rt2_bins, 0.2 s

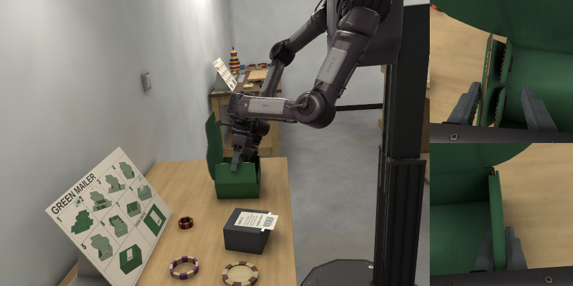R 501 -120 24, 51 1 -86, 1 -100 -1, 9. L 480 103 129, 25 23 -94, 8 -97 -22, 49. Base. Camera 300 1274 639, 19 -92 -33, -98 -16 -11

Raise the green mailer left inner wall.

0 128 128 128 128 128 128 255 129 152 145 113 124 123 141 128 128 128
